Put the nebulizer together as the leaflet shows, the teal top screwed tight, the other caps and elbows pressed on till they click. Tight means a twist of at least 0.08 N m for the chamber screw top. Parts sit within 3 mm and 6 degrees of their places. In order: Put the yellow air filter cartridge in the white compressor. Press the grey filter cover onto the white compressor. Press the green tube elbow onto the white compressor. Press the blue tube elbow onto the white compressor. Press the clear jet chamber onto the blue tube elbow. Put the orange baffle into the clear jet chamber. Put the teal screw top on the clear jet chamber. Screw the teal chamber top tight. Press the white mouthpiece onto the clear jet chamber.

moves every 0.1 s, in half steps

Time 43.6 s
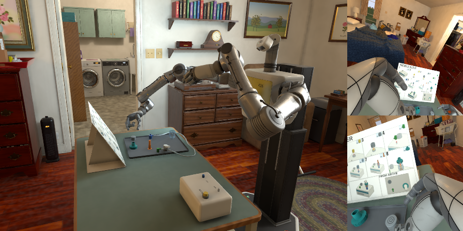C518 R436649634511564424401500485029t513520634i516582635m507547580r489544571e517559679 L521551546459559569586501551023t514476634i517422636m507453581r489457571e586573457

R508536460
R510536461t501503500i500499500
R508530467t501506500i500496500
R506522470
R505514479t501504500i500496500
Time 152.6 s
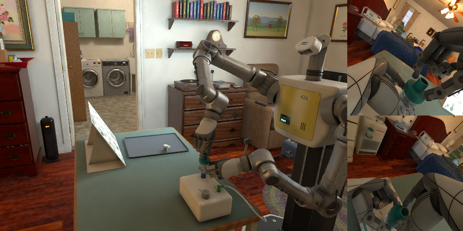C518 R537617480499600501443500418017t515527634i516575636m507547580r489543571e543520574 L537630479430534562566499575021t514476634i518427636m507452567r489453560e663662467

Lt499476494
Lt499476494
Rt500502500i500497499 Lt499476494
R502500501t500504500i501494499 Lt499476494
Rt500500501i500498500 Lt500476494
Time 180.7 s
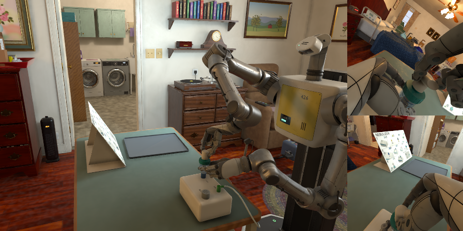C518 R537614481461589476447500585012t515530634i517567636m507549568r489547560e552522536 L537630479430534563566499575028t514480634i517420636m507452568r489454561e663662465

Rt506512497 Lt498509500i499489499m499501509r500501506
Rt506512497 Lt499505500i499493500m499501508r500501506
Rt506512497 Lm500500506r500501505
Rt506512497 Lm500500504r500502504
Rt506512497 Lr500501503e498500489
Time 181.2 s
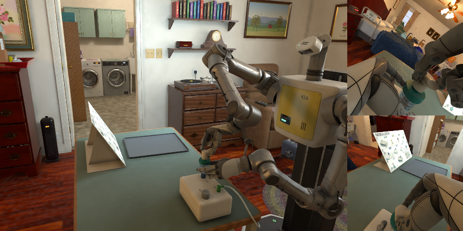C518 R537614481461589476447500585012t515530634i517567636m507549568r489547560e552522536 L537630479430534563566499575039t512487634i516411636m507453579r489456570e663662465

Rt506512497
Rt506512497 L503498499r500500501e498498482
Rt506512498
Rt506512498 L508494496
Rt506512497 L517490490
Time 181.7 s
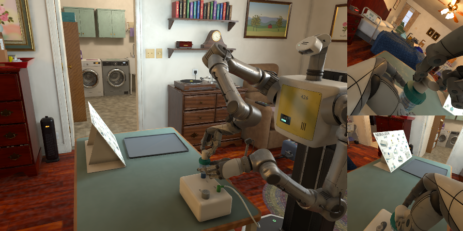C518 R537614481461589476447500585012t515529634i517567635m507549568r489547560e552522536 L538629478430534562566499575039t512487634i516411636m507453580r489456571e663661462

Rt506512497i501489497 L526484479e512500465
Rt506512497 L534478472e517496441
Rt506512497 L537470467e516490417
Rt506512497 L540464467e513484414
Rt506512498 L535462471
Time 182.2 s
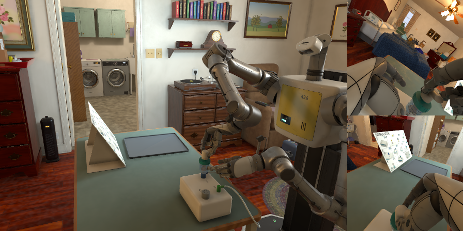C518 R537614481461589476447500585012t515530634i516567636m507549568r489547560e552522536 L547622470430534562566499575039t512487634i516411636m507453580r489456571e667660447

Rt506512498 L528466478
Rt506512498 L519472486e497496486
Rt506512497 L514478490e494500501
Rt506512497 L508486496e495502507
Rt506512497 Le497502505
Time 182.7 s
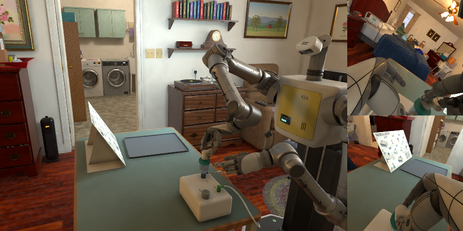C518 R537614481461589476447500585012t515530634i516567636m507549568r489547560e552522536 L551617466430534562566499575039t512487634i516411636m507453580r489456571e667659443

Rt506512497
Rt506512497
Rt506512497
R499502504497500498500t506512497
R496502509495498497500t506512497
R496502509495496497500t506512497
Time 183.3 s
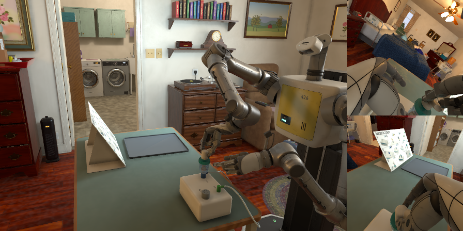C518 R537614482463589473446503584012t515530634i516567636m507549568r489547560e551522538 L551617466430534563566499575039t512487634i516411636m507453580r489456571e667659444

Rt506512497
Rt506512497
Rt506512497
R502498501500500500500t506512498
Rt506512498
Rt506512497
Rt506512497
Rt506512497
R501500503t503506499i501494499
Rt500500501i500499500
Rt500499500i500501500
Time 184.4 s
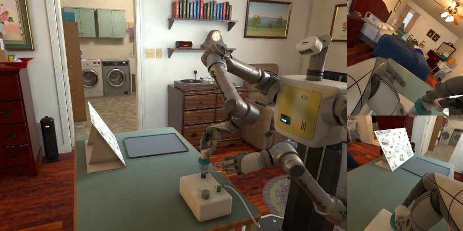C518 R536614482463589473446503584014t515528635i516568636m507549568r489547560e550522539 L551617466430534563566499575039t512487634i516411636m507453580r489456571e667659444

R502502501
Rt500500499i500501499
Rt500499500i500501500
Rt499495500i499505500m500500501
Rt499492500i500510500m500501504r500498505
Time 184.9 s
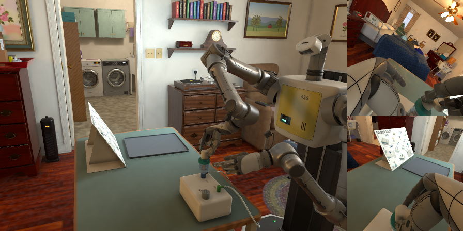C518 R536615482463589473446503584019t514525634i516572636m507549568r489547560e550522539 L551617466430534563566499575039t512487634i516411636m507453580r489456571e667659444

Rt499492500i500510500m500498507r500497507
Rt499496500m499498509r500497507
Rt500500499m499498507r500499506
Rt500501500m500500505r500500504
Rr500500503
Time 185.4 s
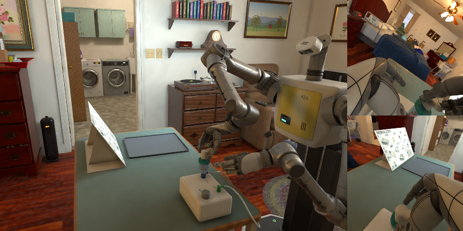C518 R536615482463589473446503584027t514520634i516581636m507547579r489544571e550522539 L551617466430534563566499575039t512487634i516411636m507453580r489456571e667659444

hold
R502496504
hold
R502490504
R507480505
R511466512
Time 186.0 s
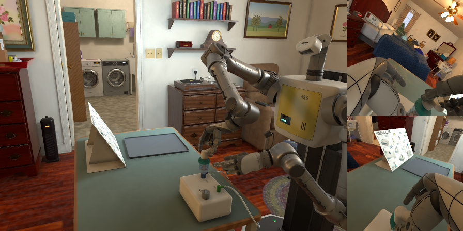C518 R537613482463589473446503584027t514521634i516581636m507547580r489543571e551520540 L551617466430534563566499575039t512487634i516411636m507453580r489456571e667659444

R511454522
R509444540
R506442558
R502446574501502498500
R498452584
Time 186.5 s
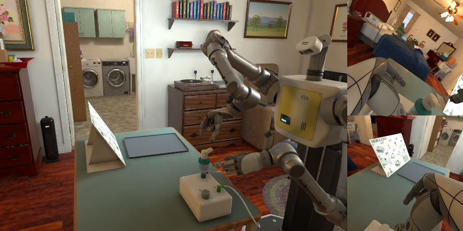C518 R539599494463589472446504584027t514521634i516581636m507547580r489543571e551510553 L551617466430534563566499575039t512487634i516411636m507453580r489456571e667659444

R496462583
R495472574500500500500
R494480564
R495484553e505486552
R497488539
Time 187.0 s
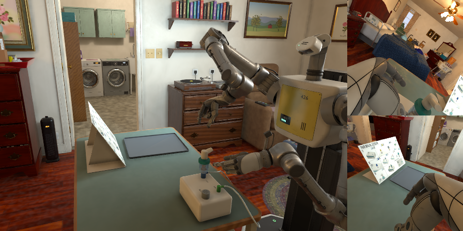C518 R537592512464589472446504584027t514521634i516581636m507547580r489543571e552504573 L551617467430534563566499575039t512487634i516411636m507453580r489456571e667659443

R498490528
R499494519
hold
hold
hold
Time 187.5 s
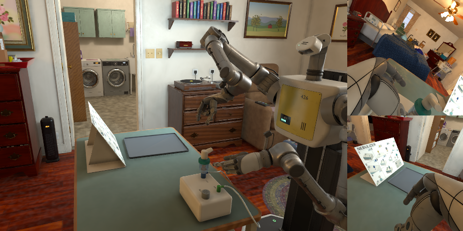C518 R537591516464589472446504584027t514521634i516581636m507547580r489543571e552503577 L551617467430534562566499575039t512487634i516411636m507453580r489456571e667659444

hold
hold
hold
hold
hold
